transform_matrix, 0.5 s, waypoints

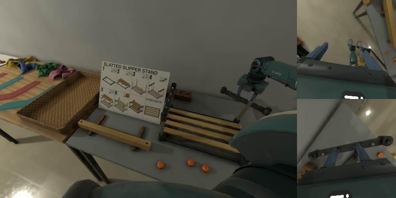R 349 -744 948, 1 -21 -98, -98 -19 3, 57. L 399 318 1144, 0 0 -100, 0 -100 0, 110. Base. Camera 105 -36 1407, 67 -32 -67, -43 -90 0
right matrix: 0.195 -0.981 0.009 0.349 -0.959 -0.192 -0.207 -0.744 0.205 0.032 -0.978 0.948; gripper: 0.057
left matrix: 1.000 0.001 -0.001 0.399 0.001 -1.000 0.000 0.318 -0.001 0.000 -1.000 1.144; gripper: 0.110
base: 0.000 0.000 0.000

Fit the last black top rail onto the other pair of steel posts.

right matrix: -0.267 -0.955 -0.130 0.256 -0.941 0.287 -0.179 -0.718 0.208 0.074 -0.975 1.039; gripper: 0.046
left matrix: 1.000 0.001 -0.001 0.399 0.001 -1.000 -0.001 0.318 -0.001 0.001 -1.000 1.144
